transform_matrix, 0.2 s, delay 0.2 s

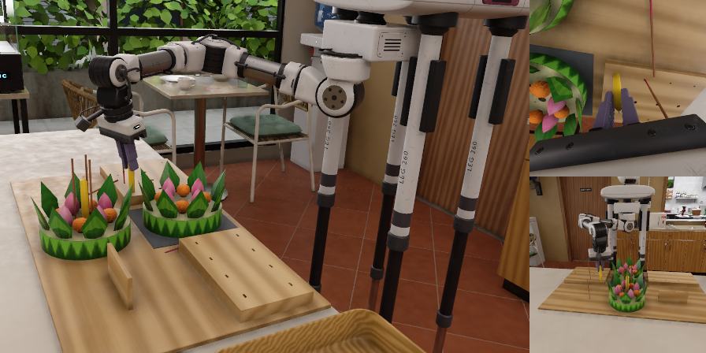R 750 -117 104, -21 -7 -98, 36 -93 -1, 13. Base. Camera 1108 1036 517, -50 -79 -34, -85 52 6
matrix: 0.908 0.362 -0.210 0.750 0.355 -0.932 -0.072 -0.117 -0.221 -0.009 -0.975 0.104; gripper: 0.013
base: 0.000 0.000 0.000

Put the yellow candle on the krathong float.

matrix: 0.909 0.361 -0.208 0.749 0.354 -0.932 -0.072 -0.116 -0.220 -0.008 -0.975 0.131; gripper: 0.000
